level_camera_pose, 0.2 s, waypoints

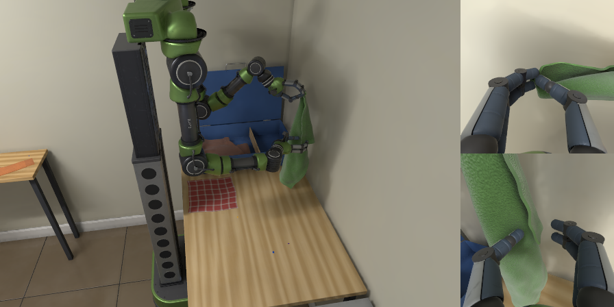R 324 851 1266, 85 8 52, 52 0 -86, 44, tips 0 -31 146, 12 30 147, -12 30 146. L 310 628 1313, 92 14 -35, -13 99 5, 0, tips 0 5 142, 12 -6 144, -12 -8 145. Base. Camera 1963, -1 59 81, 100 1 0
R581713567585508552552500414044t500500500i500500500m500500500 L578657578592514465487599505000t500500500i500500500m500500500 B500500500

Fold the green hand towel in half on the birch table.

R583713567585508552552500414044 Lt500483491i500514493m500515493
